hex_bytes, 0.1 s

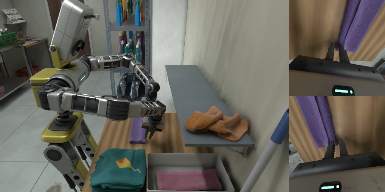R 14 689 868, -26 96 14, 97 26 0, 16. L 8 692 1093, -22 98 -1, -98 -22 -2, 16. Base. Camera 1559, 0 45 89, 100 1 0

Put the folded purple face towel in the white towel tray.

8097F07C577B7D985DD3F7FA8057DE831811809DB2800800800
